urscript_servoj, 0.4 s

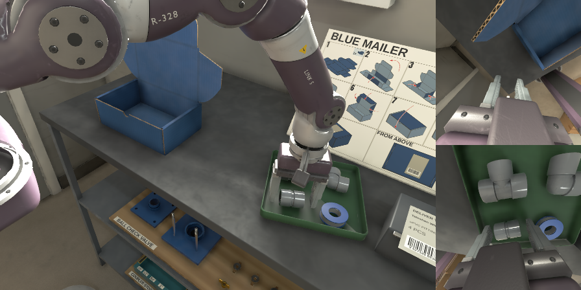R joints 31 70 -5 79 0 37 -58, 486 -443 28, -1 0 -100, 45 -89 -1, 75. L joints 3 40 -1 101 -1 40 -50, 490 216 170, 0 1 -100, -73 -68 0, 34. Torso joints 795. Base. Camera 27 -558 505, 65 45 -62, 59 -80 4
servoj([0.5374, 1.2157, -0.0895, 1.3811, -0.0022, 0.6407, -1.0071]) # right
rq_move(52) # right
servoj([0.0601, 0.6990, -0.0156, 1.7644, -0.0153, 0.6942, -0.8658]) # left
rq_move(163) # left
set_torso([0.795])
set_base([0.000, 0.000, 0.0000])

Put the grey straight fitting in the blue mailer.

servoj([0.5368, 1.2243, -0.0882, 1.3744, -0.0019, 0.6376, -1.0066]) # right
rq_move(66) # right
servoj([0.0600, 0.7000, -0.0157, 1.7635, -0.0155, 0.6948, -0.8656]) # left
set_base([0.000, 0.000, 0.0001])
